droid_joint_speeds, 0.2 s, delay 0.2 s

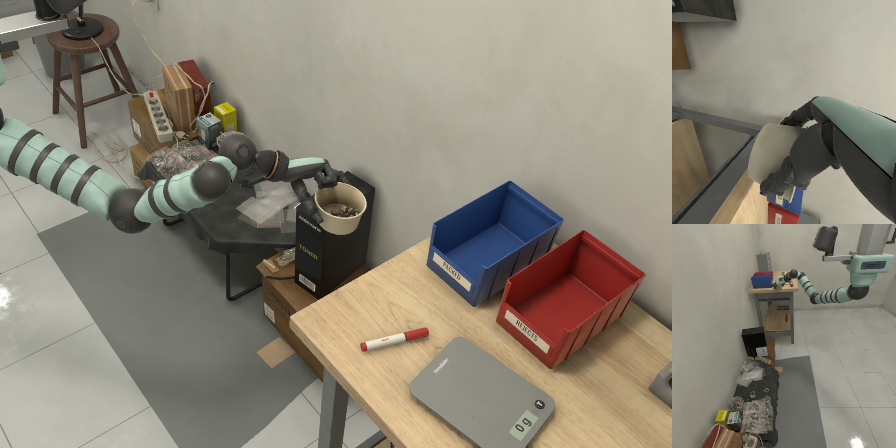R joints 51 61 75 -59 -64 -23, 577 -509 620, 30 -76 -58, 93 37 0, 84, tips 16 -2 125, 25 95 127, 5 99 127, -12 43 56, -28 40 51. Torso joints 9. Base. Camera -71 -1402 1649, 43 57 -70, 83 -55 6

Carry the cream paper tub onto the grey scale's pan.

[0.17, 0.29, -0.47, 0.39, 0.07, -0.37, 0.28, 0.000, 0.000, 0.000, 0.000, 0.000, 0.000, 0.000, 0.000, 0.000, 0.000, 0.000, 0.000, 0.000, 0.000, 0.000, 0.000, 0.000, 0.000, 0.00]
